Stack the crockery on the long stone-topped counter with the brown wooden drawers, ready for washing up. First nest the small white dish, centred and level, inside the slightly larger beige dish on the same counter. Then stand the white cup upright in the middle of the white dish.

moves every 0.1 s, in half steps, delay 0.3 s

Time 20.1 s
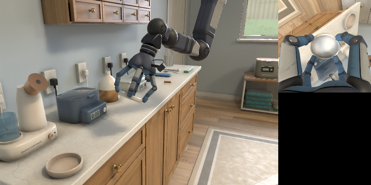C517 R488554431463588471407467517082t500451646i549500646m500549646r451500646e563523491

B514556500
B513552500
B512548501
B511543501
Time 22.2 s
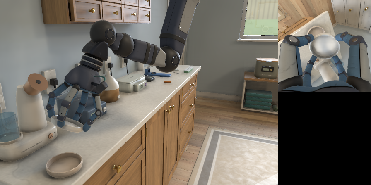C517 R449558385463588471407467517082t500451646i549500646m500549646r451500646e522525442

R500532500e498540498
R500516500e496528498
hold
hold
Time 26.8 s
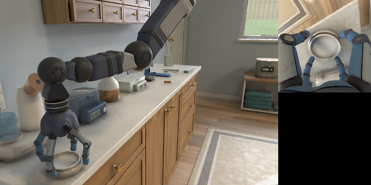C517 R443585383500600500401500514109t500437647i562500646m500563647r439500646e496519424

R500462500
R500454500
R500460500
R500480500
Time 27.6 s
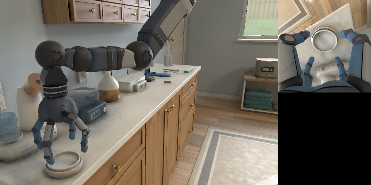C517 R443575383500600500401500514107t500439647i562500646m500561647r439500647e496519424

R552464543486502521500
R546468548482506524500
R545474556480508524500
R541478558482508524500
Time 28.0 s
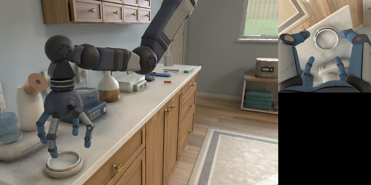C517 R447571386494600496401495514107t500439647i562500646m500561647r439500647e502525428

R537480559482510524500
R535482561484510525500
R532484565486512523500
R529488559488512519500
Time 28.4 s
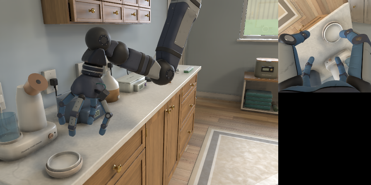C517 R456565397475595483404479521107t500439647i562500646m500561647r439500647e519537442

R519492538493508511500
hold
hold
hold
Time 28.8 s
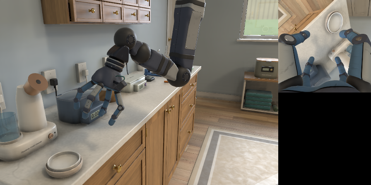C517 R462561410459588475411467531107t500439647i562500646m500561647r439500647e537542455

hold
hold
B500498500
B500495500
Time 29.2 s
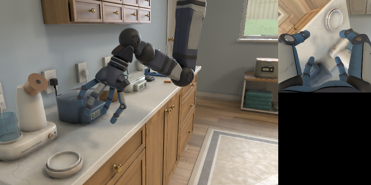C517 R463561411457586475412466533107t500439647i562500646m500561647r439500647e539542456

B500491500
B500486500
B500480500
B500475500
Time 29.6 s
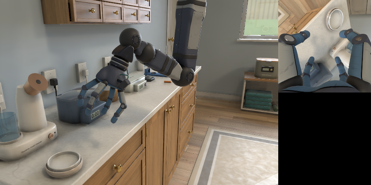C517 R464561412457587475412466533107t500439647i562500646m500561647r439500647e539542457

B499471500
B499467500
B499462500
B500457500
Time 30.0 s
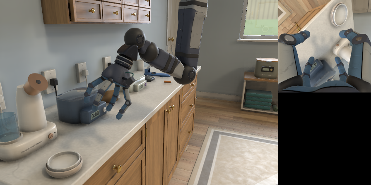C517 R467561421457587475412466533107t500439647i562500646m500561647r439500647e543542464

B500454500
B500450500
B499446500
B499443500
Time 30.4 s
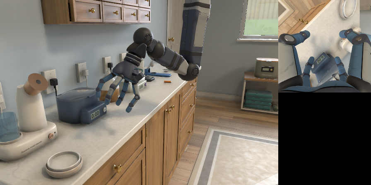C517 R475561436457587475412466533107t500439647i562500646m500561647r439500647e550542479

B499440500
B499437500
B499434500
B499432499
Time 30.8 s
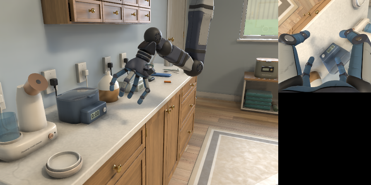C517 R486561457457587475412466533107t500439647i562500646m500561647r439500647e560542500

B499430499
B499429500
B499427500
B499426500
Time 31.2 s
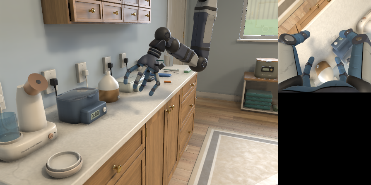C517 R498561484457587475412466533107t500439647i562500646m500561647r439500647e572542525

B500426500
B500426500
B499425500
B499425500
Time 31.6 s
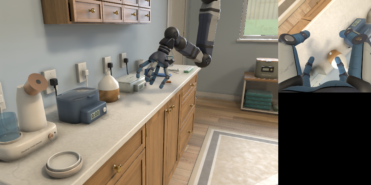C517 R512561512457587475412466533107t500439647i562500646m500561647r439500647e586542554

B499426500
R498500500 B499427500
B499428500
B499430500
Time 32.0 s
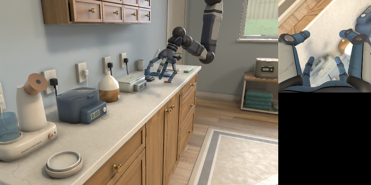C517 R527561542457587475412466533107t500439647i562500646m500561647r439500647e601542583

B499433500
B499435500
B499437500
B499439500
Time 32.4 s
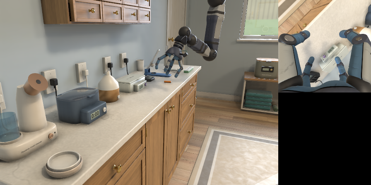C517 R540561570457587475412466533107t500439647i562500646m500561647r439500647e614542611

B499443499
B500447499
B500450500
B500453500
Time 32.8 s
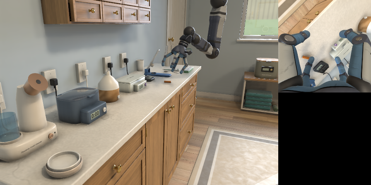C517 R552561594457587475412466533107t500439647i562500646m500561647r439500647e627542636

B499458500
B499462500
B499467500
B500471500
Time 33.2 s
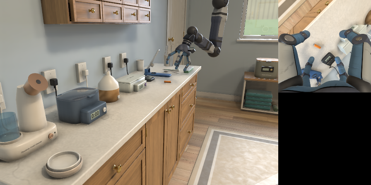C517 R561561613457587475412466533107t500439647i562500646m500561647r439500647e636542656

B500476500
B500481500
B500486500
B500490500
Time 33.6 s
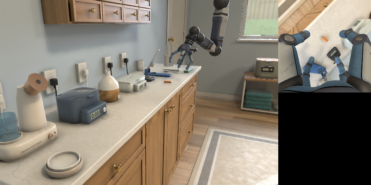C517 R568561626457587475412466533107t500439647i562500646m500561647r439500647e643542669

hold
hold
hold
hold
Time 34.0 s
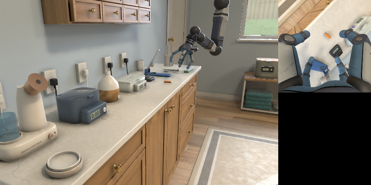C517 R570561631457587475412466533107t500439647i562500646m500561647r439500647e646542675

hold
hold
R497498534500510500500
R494494568500520500500
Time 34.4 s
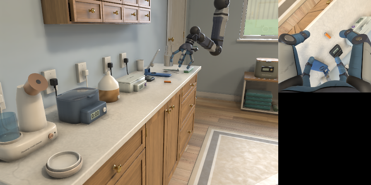C517 R570561631457587475412466533107t500439647i562500646m500561647r439500647e646542675

R492494592500528500500
R491492600500532502500
R491492604500536502500
R493494604500538500500
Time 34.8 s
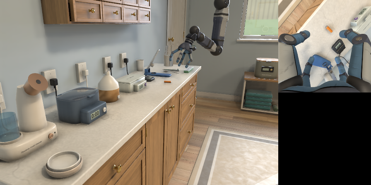C517 R569560640454586479416466542107t500439647i562500646m500561647r439500647e648542677

R491494604500538502500
R491492604500536502500
R493492604502536502500
R491490604502538502500
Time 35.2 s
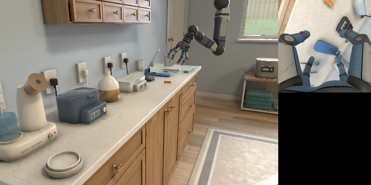C517 R567558663450586490430466563107t500439647i562500646m500561647r439500647e652542679

R493488604502538500500
R489484603502536500500
R473482600502532502500
R454484592500528502500
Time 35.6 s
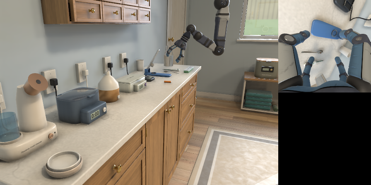C517 R565557685448585504449466579107t500439647i562500646m500561647r439500647e652542678

R433486580500520502500
R420490569502514502500
R413496559502510502500
R407498552502508502500
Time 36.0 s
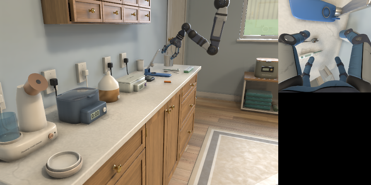C517 R558553705449585514468466588107t500439647i562500646m500561647r439500647e642542681

R405502550
R405506548500504502500
R406510544
R406514540500502502500
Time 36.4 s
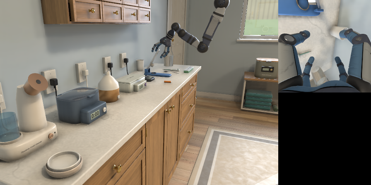C517 R538552718450584518474465590107t500439647i562500646m500561647r439500647e625538687

R421518533
R442522525
R471516511
R490506503
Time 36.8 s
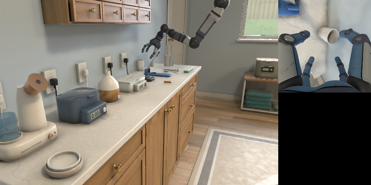C517 R518555727450584519476466591107t500439647i562500646m500561647r439500647e609530694

hold
hold
hold
hold
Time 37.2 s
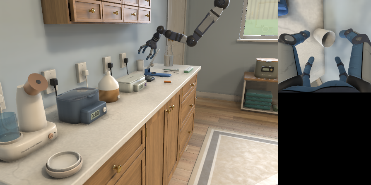C517 R513558730449584519476465591107t500439647i562500646m500561647r439500647e604526696

R481522506
R465548515
R465564515
R475568510
R486558505
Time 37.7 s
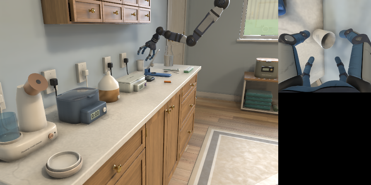C517 R510561731449584519476465591107t500439647i562500646m500561647r439500647e603526696

R490540503
R496520502
hold
hold
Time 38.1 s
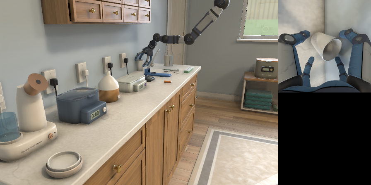C517 R505574733449584519476465591107t500439647i562500646m500561647r439500647e600523697

Rt500501500i498500500m500498500r502500500
Rt500505500i494500500m500495500r505500500
Rt500508500i491500500m500492500r509500500
Rt500510500i489500500m500490500r511500500
Rt500508500i489500500m500489500r512500500
